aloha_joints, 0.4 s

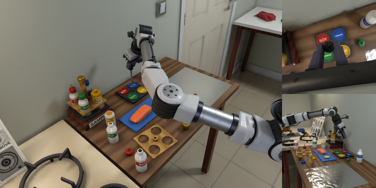R joints -26 103 82 72 -83 -79 143, 938 -130 178, 48 -8 -88, -18 -98 0, 23. Torso joints 589. Base. Camera 300 578 735, 50 -61 -62, -80 -60 -5
[-0.461, 1.798, 1.427, 1.255, -1.442, -1.372, 2.497, 0.21, 0.589, 0.000, 0.000, 0.000]

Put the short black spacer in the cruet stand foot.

[-0.474, 1.786, 1.462, 1.284, -1.439, -1.336, 2.477, 0.12, 0.588, 0.000, 0.000, 0.000]
